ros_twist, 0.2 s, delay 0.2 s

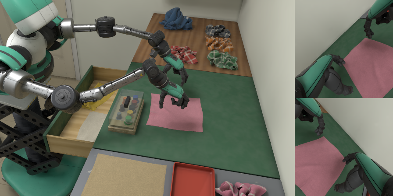R 747 -118 948, 0 0 -100, 97 25 0, 76, tips 15 1 125, 23 92 126, 7 92 126, -10 40 66, -21 39 59. L 741 73 948, 0 -1 -100, -99 17 0, 75, tips 15 -2 124, 24 -91 125, 6 -91 126, -10 -40 66, -21 -39 60. Base. Camera 734 -998 1643, -8 79 -60, 99 14 5

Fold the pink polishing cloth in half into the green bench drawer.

right_twist: {linear: {x: 0.034, y: -0.007, z: -0.098}, angular: {x: 0.00, y: 0.00, z: 0.00}}
right_gripper: {position: 0.076}
right_thumb: {thumb_x: 0.000, thumb_y: 0.000, thumb_z: 0.000}
right_index: {index_x: 0.000, index_y: 0.000, index_z: 0.000}
right_middle: {middle_x: 0.000, middle_y: 0.000, middle_z: 0.000}
right_ring: {ring_x: 0.000, ring_y: 0.000, ring_z: 0.000}
right_little: {little_x: 0.000, little_y: 0.000, little_z: 0.000}
left_twist: {linear: {x: 0.032, y: -0.005, z: -0.095}, angular: {x: 0.00, y: 0.00, z: 0.00}}
left_gripper: {position: 0.075}
left_thumb: {thumb_x: 0.000, thumb_y: 0.000, thumb_z: 0.000}
left_index: {index_x: 0.000, index_y: 0.000, index_z: 0.000}
left_middle: {middle_x: 0.000, middle_y: 0.000, middle_z: 0.000}
left_ring: {ring_x: 0.000, ring_y: 0.000, ring_z: 0.000}
left_little: {little_x: 0.000, little_y: 0.000, little_z: 0.000}
cmd_vel: {linear: {x: 0.000, y: 0.000}, angular: {z: 0.00}}
